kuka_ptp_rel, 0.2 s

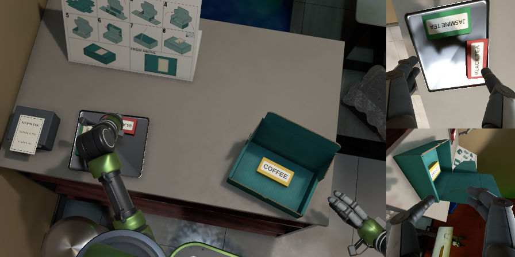R joints 29 -16 115 36 -96 -89, 421 -179 141, 44 86 -25, 5 25 97, 60, tips 0 -39 145, 12 38 146, -12 38 147. L joints 43 -6 112 22 -74 132, 394 484 81, -2 15 -99, 100 -3 -2, 121, tips 0 69 145, 12 -69 147, -12 -68 147. Torso joints 698. Base. Camera 134 137 1365, 28 9 -96, 33 -94 0

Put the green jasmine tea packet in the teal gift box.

R: GRIP(60.2)
L: PTP_REL {A1 4.26, A2 3.46, A3 -4.72, A4 -0.88, A5 2.44, A6 2.31}
L: GRIP(120.6)
